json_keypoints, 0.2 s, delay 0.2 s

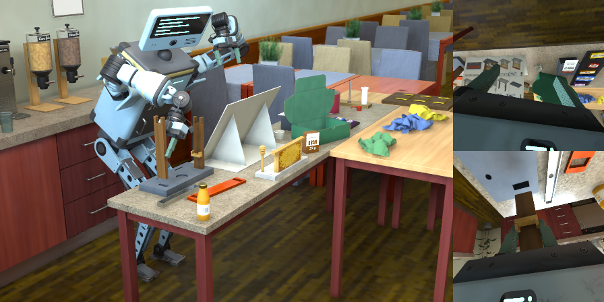R 579 -558 151, 0 -61 -79, 100 0 1, 41. L 329 267 352, 31 -11 -94, 32 95 0, 110. Base. Camera 1876 -2072 791, -53 79 -31, 83 55 -1
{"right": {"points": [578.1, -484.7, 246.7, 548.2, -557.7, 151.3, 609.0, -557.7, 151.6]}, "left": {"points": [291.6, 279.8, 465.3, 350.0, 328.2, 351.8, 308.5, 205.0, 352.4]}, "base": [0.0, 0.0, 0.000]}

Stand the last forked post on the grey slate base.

{"right": {"points": [575.3, -481.1, 229.4, 550.3, -554.2, 134.1, 601.3, -554.2, 134.4]}, "left": {"points": [291.8, 279.5, 465.2, 350.3, 327.9, 351.8, 308.8, 204.7, 352.3]}, "base": [-0.1, 0.1, 0.000]}
